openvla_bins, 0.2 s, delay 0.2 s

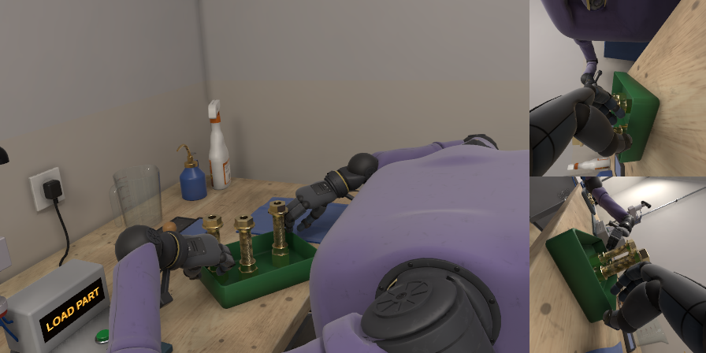R 68 110 1111, -52 76 39, -73 -16 -67, 26, tips 17 19 106, 26 61 106, 7 61 106. L -107 177 935, -4 48 87, -92 33 -23, 26, tips 17 -19 105, 26 -61 107, 7 -61 107. Camera 532, -6 -94 -32

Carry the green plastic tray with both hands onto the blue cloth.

127 134 129 128 128 128 40 128 130 128 128 126 128 128 126 128 129 135 131 128 128 128 43 128 126 128 128 130 128 128 130 128
